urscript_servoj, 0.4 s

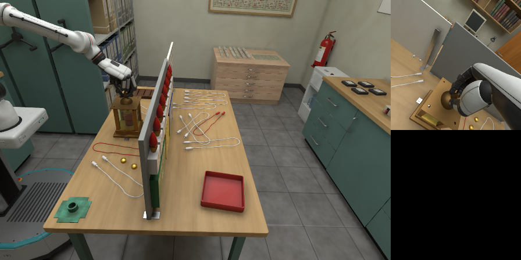R joints -4 8 102 -10 36 -6, 689 61 228, 4 2 -100, 100 2 4, 10, tips 21 50 176, 34 80 178, 8 82 177, -14 61 80, -31 60 72. Torso joints 471. Base. Camera 993 -991 753, 5 82 -57, 100 -2 6
servoj([-0.0637, 0.1374, 1.7780, -0.1811, 0.6304, -0.1010])
rq_move(236)
set_thumb([0.021, 0.050, 0.176])
set_index([0.034, 0.080, 0.178])
set_middle([0.008, 0.082, 0.177])
set_ring([-0.014, 0.061, 0.080])
set_little([-0.031, 0.060, 0.072])
set_torso([0.471])
set_base([0.000, 0.000, 0.0000])

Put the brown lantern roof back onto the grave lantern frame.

servoj([-0.0674, 0.1436, 1.7748, -0.1894, 0.6313, -0.0925])
rq_move(255)
set_thumb([0.022, 0.076, 0.166])
set_index([0.031, 0.067, 0.172])
set_middle([0.008, 0.068, 0.170])
set_ring([-0.014, 0.061, 0.079])
set_base([0.000, 0.000, -0.0005])
